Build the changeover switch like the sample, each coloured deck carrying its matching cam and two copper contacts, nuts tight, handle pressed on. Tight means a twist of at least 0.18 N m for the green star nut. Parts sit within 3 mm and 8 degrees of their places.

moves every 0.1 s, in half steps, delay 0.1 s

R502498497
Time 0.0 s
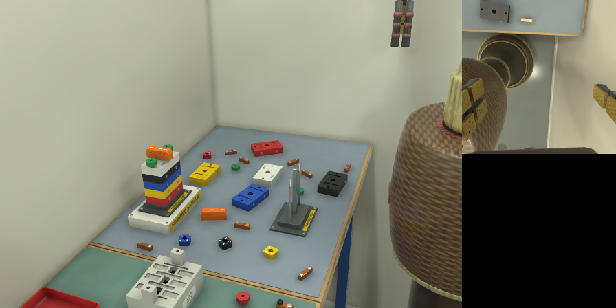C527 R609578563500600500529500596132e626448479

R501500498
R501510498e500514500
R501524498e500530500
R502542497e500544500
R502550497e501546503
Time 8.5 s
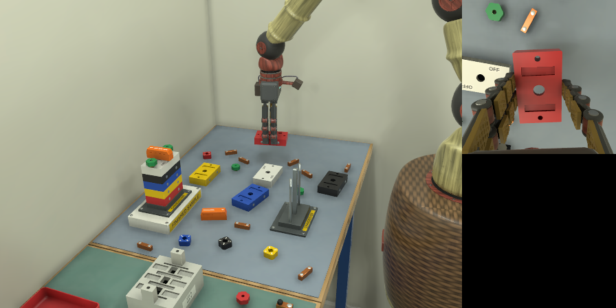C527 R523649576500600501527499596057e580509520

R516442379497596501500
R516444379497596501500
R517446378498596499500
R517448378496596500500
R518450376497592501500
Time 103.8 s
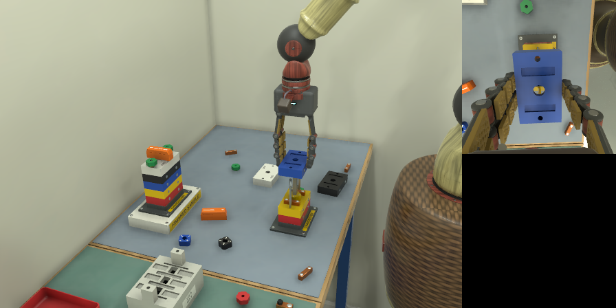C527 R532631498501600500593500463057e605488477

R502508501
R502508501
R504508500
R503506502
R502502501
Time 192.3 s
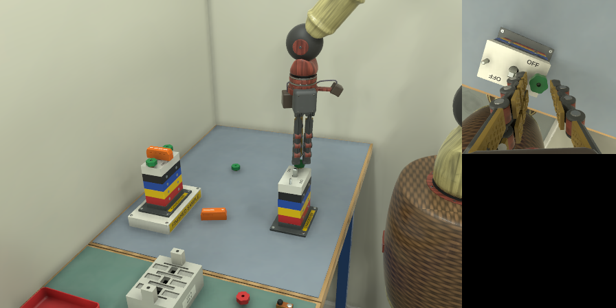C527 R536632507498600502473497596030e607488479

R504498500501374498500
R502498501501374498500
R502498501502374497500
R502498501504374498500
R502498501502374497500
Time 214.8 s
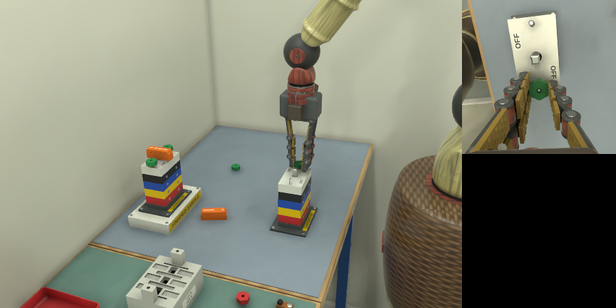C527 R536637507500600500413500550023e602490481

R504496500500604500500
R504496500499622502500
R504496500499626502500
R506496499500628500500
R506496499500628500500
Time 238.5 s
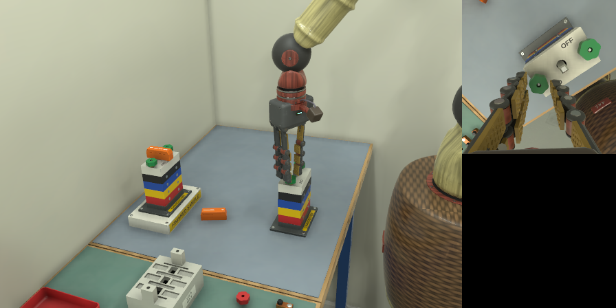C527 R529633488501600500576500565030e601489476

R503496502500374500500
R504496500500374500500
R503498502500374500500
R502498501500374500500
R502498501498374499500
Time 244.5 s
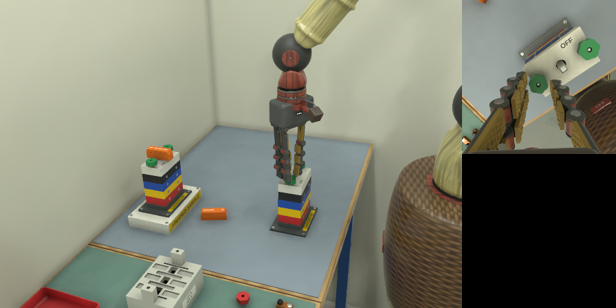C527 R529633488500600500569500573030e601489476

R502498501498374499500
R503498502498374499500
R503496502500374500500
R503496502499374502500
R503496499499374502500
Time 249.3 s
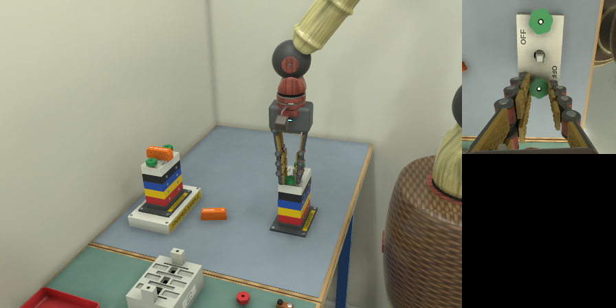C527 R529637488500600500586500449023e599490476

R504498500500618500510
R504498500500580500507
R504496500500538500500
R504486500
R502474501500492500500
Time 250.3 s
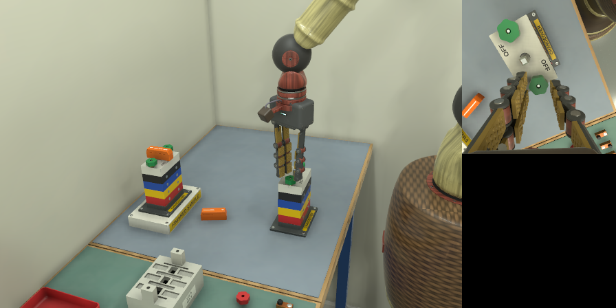C527 R529634488500600500583500444030e601489476

R502496501498374499500
R502496501499374502500
R503498502499374502500
R503498502500374500500
R503498502500374500500
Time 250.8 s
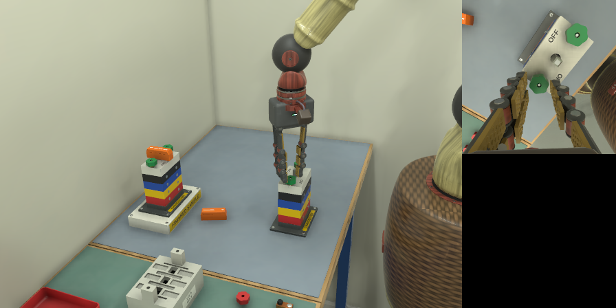C527 R529634488500600500588500547030e601489476

R502496501500374500500
R502496501498374499500
R502496501500374500500
R503498502500374500500
R504498500500374500500
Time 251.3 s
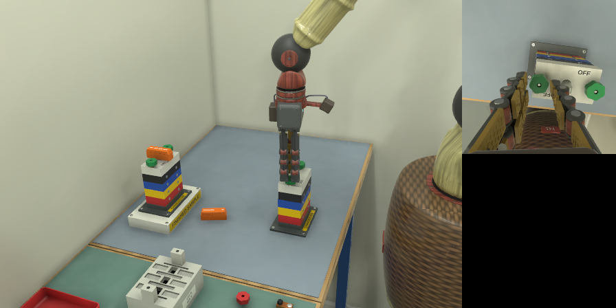C527 R529633488500600500499500600030e601489476

R504498500498374499500
R502496501497374501500
R501496503499374502500
R502496501499374502500
R504498500500374500500
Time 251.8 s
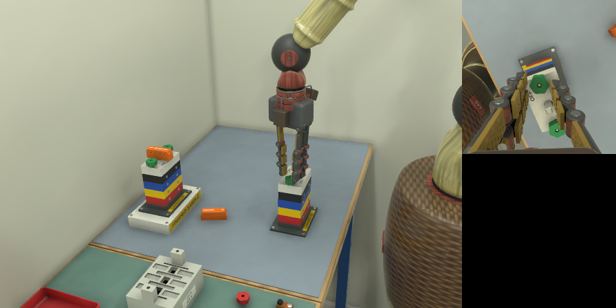C527 R529633488500600499417501555030e601489476

R503498502500374500500
R502498501500374500500
R502496501499374502500
R502498501499382502500
R503510502500422500500
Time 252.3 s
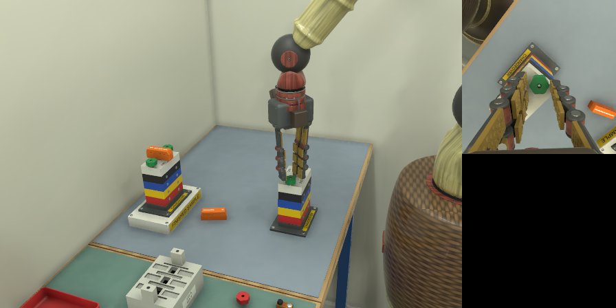C527 R529634488500600500418500443030e601489476

R504520500500468500488
R502516501500492500500
hold
R503498502500498500500
hold
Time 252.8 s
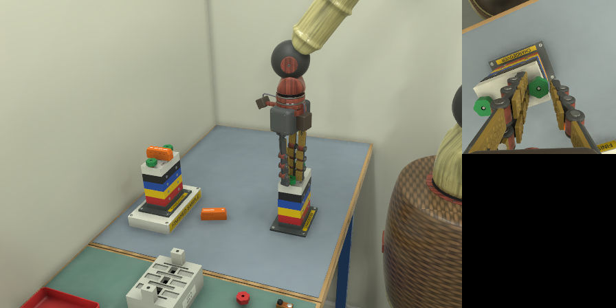C527 R528637488501600500435500424024e598490476

hold
R504498500500548500500
R504498500500596500493
R504498500500624500500
R504498500500626500504
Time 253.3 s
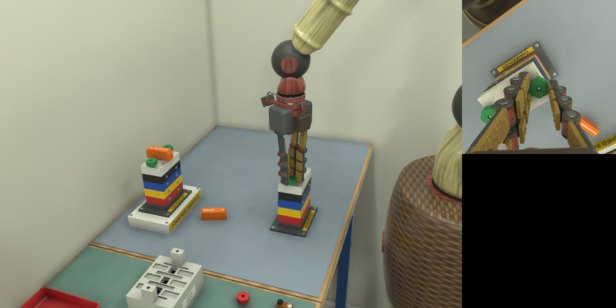C527 R529637488500600500410500456023e599490476

R504498500500626500500
R503498499500626500500
R503498499500626500500
R503498499500626500500
R503498499500626500500
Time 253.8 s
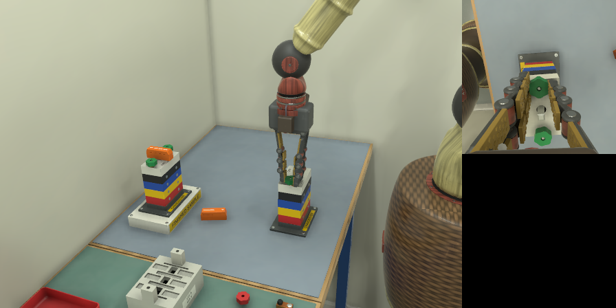C527 R529637488500600500419500559023e599490476

R502498501500620500500
R502498501500594500500
R502498501500564500500
R502498501500546500500
R502498501500542500500
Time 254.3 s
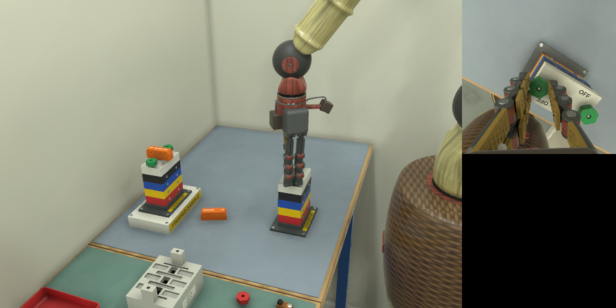C527 R529637488500600500484500599023e599490476

R502498501500542500500
R502498501500546500500
R502498501501574498500
R502498501501604498500
R502498501500622500500
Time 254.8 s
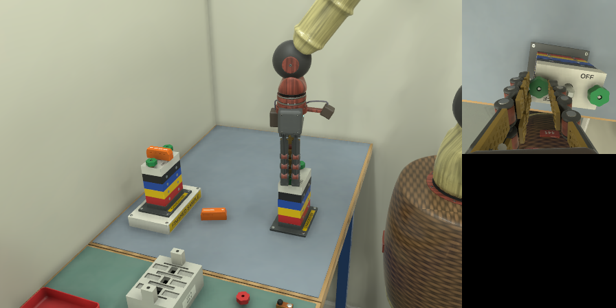C527 R529637488501600500536500593023e598490476

R503498502500624500500
R503498502500626500500
R503498502502626501500
R503498502502626501500
R503498502500620500500
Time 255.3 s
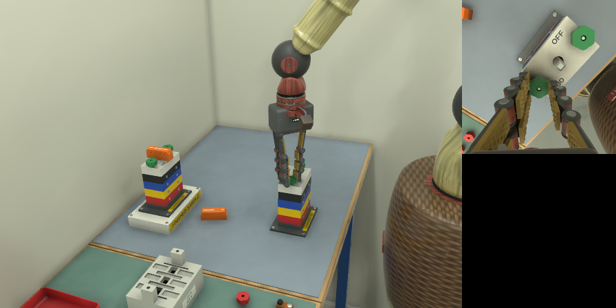C527 R529637488500600500599500512023e599490476

R503498502500594500500
R503498502500566500500
R503496502500474500500
hold
hold
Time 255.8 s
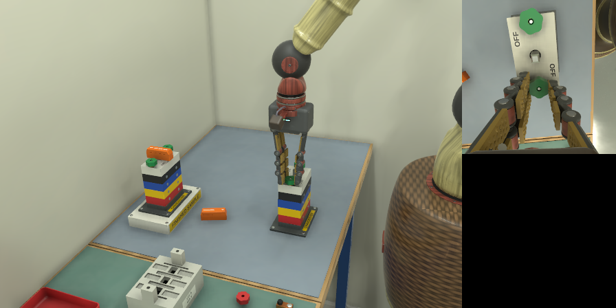C527 R529637488500600499593500464023e599490476

hold
hold
R503496502500510500490
R503496502500524500500
R503496502500532500500
R503496502500532500500
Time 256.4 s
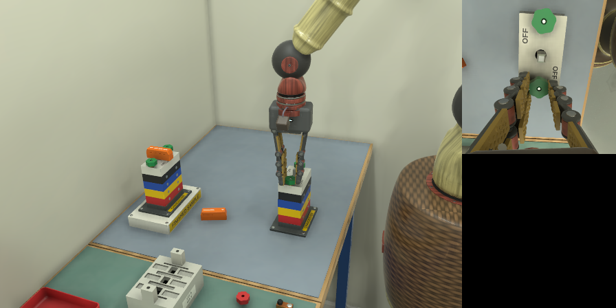C527 R529637488500600499595500467023e599490476

R503496502500532500500
R503496502500532500500
R503496502500522500500
hold
hold
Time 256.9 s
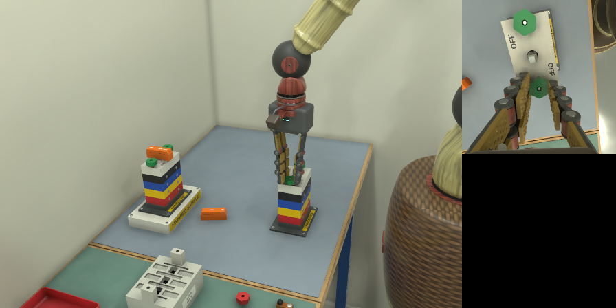C527 R529637488500600499585500448023e599490476

R503496502500502500510
R503496502500500500508
hold
hold
hold
R502498501
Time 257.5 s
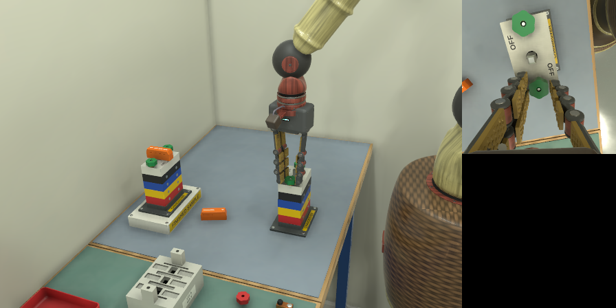C527 R529637488500600499585500447031e599490476

hold
hold
hold
R502478501500500500540
R498458503500500500540
R483446508500498500540
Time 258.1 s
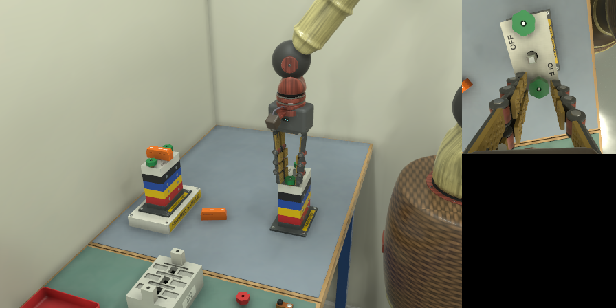C527 R528635488500600499585500447031e601489476

R465454513500494500540
R437478521500486500540
R413502527500478500540
R400528533500470500536
R396544535500464500500
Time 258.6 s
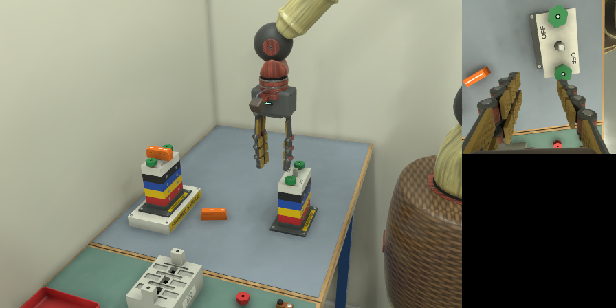C527 R517629492500600499589499455053e594490478

R400558533501460503500
R404564531501460503500
R411572531501462503500
R418576528501468503500
R434574522500476504500
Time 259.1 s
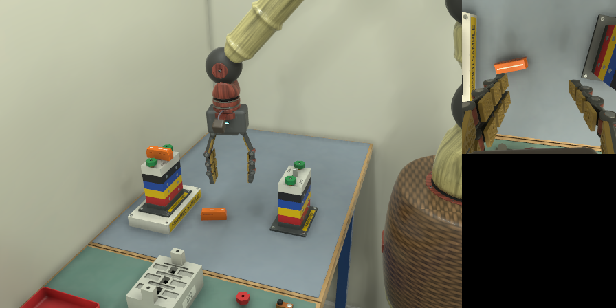C527 R491643499502600499599498486080e568504484

R453566515500486504500
R475550510502492504500
R491534506502498504500
R502516501501500503500
hold
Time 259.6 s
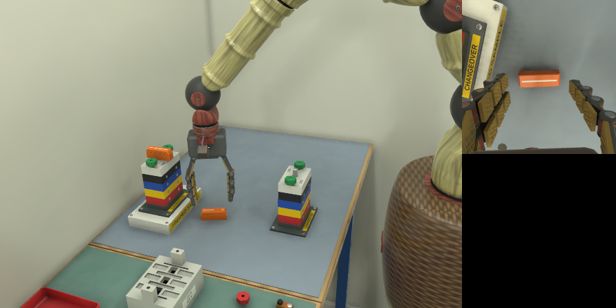C527 R480660503500600500600500498080e554516488

hold
hold
R502514501
R503530499
R503542499
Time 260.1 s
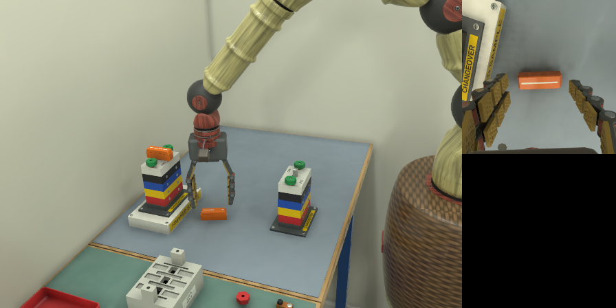C527 R480663503500600500600500498080e552518488

R500536500499500502483
R502528501
R503518502
R503508502502500501500
hold
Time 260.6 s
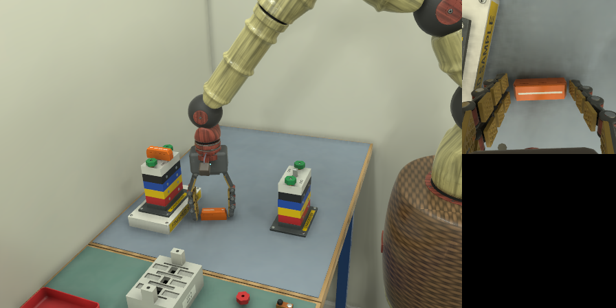C527 R480670503500600500600500498079e549522489

hold
hold
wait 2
R502496501500500500493
R503496499500500500504
hold
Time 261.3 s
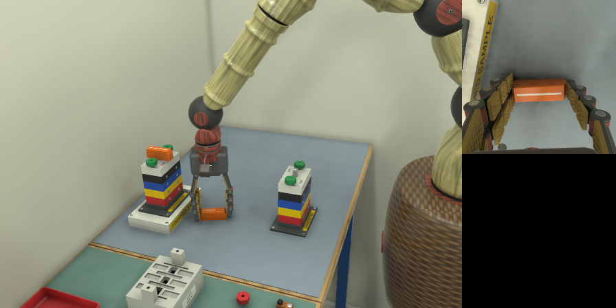C527 R480670503500600500600500498067e549522488

hold
R503474502500500500490
R508450503500502500500
R519416500499506502500
R537398498500512500500
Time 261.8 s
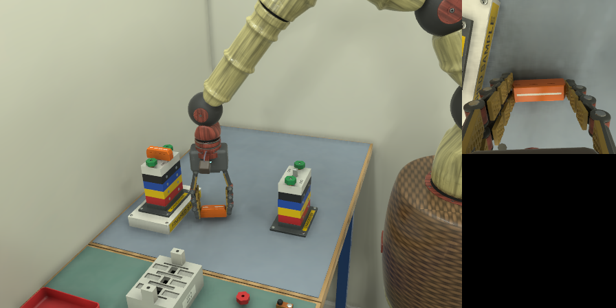C527 R480665503500600500600500497067e554517488

R560386496500516500500
R577390495499520497500
R594400494499524497500
R603410492499526497500
R614422490499524497500
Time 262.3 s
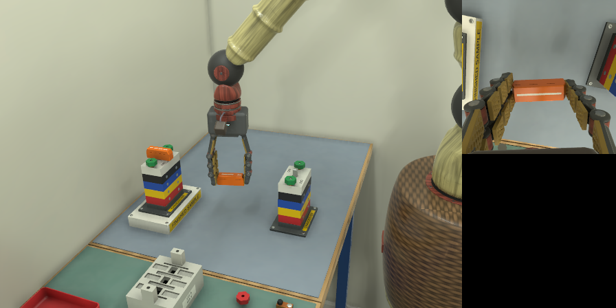C527 R495641501499600500599501483067e572501484

R618432490499522497500
R621448490499520497500
R618462490499516497500
R598488492499512497500
R573508494
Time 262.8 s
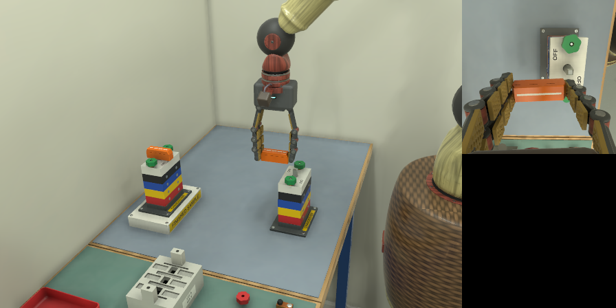C527 R526626499499600500594501465067e605488477

R539526499
R513526501
R504518500
hold
hold
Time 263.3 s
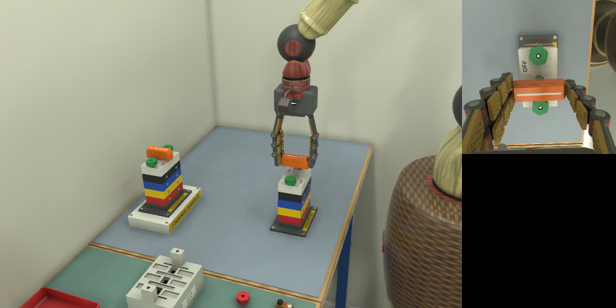C527 R532631498501600500593499463067e605488478

hold
hold
hold
hold
hold
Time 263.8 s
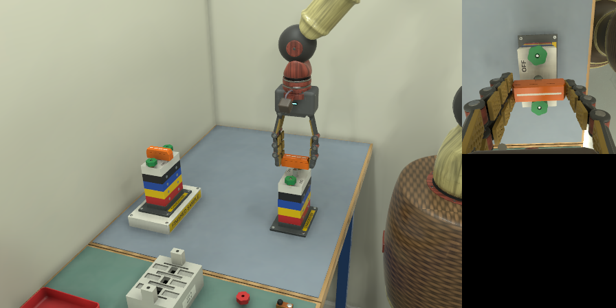C527 R533631498500600500593500463067e605488477

R503500502
R502504501
R502508501
R502510501
R502510501
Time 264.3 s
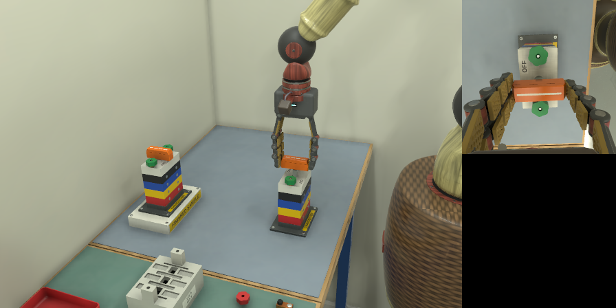C527 R532632498500600500593500463067e604489478

R503510499
R502510501
hold
R503498502
hold
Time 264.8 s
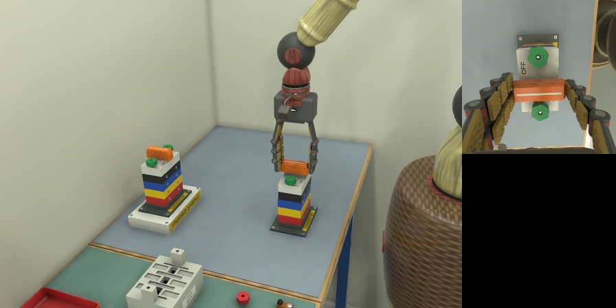C527 R532635498501600500593500463067e602489478

hold
R502508501
R502518501
R502524501
R502522501
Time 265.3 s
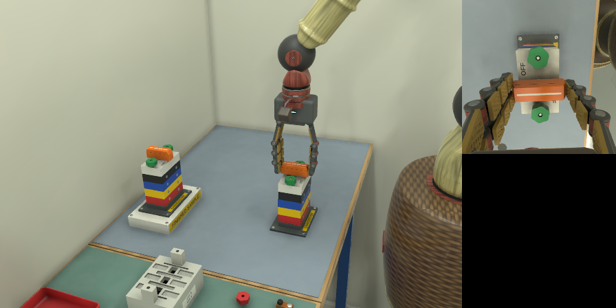C527 R532637498500600500593500463067e600490479

R502522501
hold
hold
R502514501
R502506501
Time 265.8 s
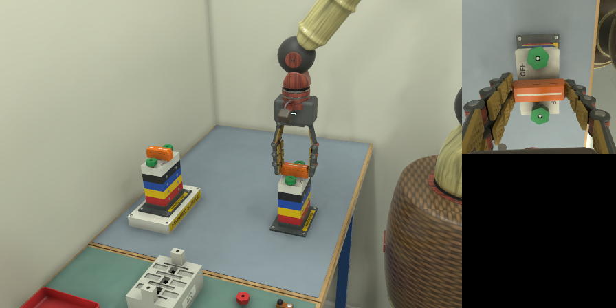C527 R532637498500600500593500463067e599490479

R502498501
R503492502
R503490502
hold
hold
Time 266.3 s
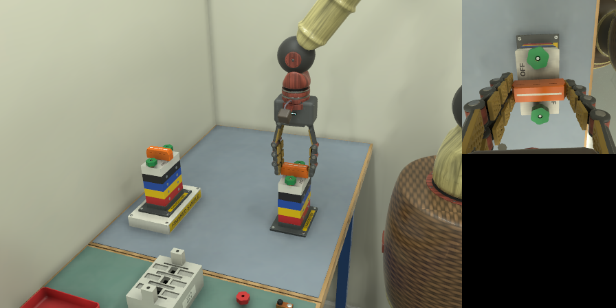C527 R532637498501600500593500463067e601490479

R504496500
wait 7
R503498502500500500513
hold
hold
hold
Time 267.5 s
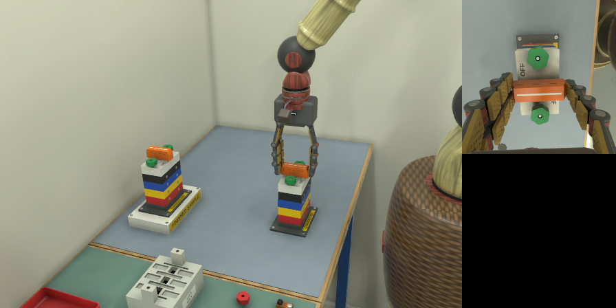C527 R533637498501600500593500463070e601490479

R502496501
hold
hold
hold
R502472501
R503442502499500502530
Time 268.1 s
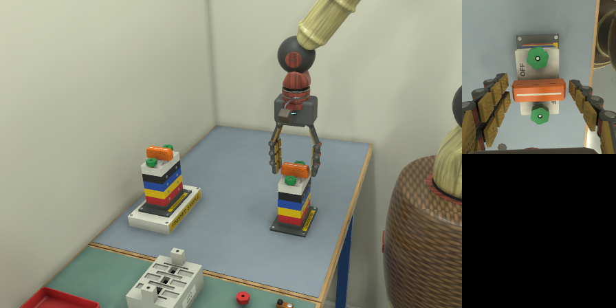C527 R533637498501600500593500463080e601490478

R506412502
R516400498
R530400493
R548412488
R556438486
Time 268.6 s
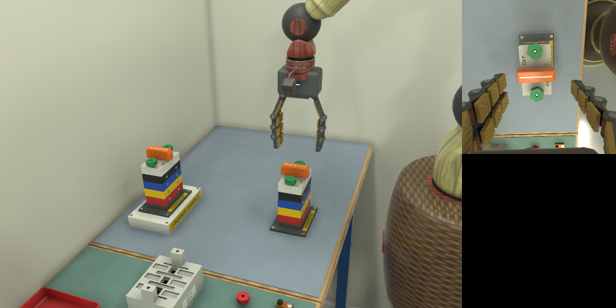C527 R536615497499600500593501463092e621484473

R554460487
R536482492
hold
hold
hold
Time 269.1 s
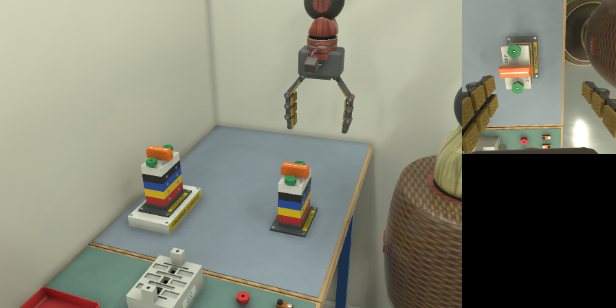C527 R545609495499600500593501463110e630483470

hold
hold
hold
R504496500
R504496500
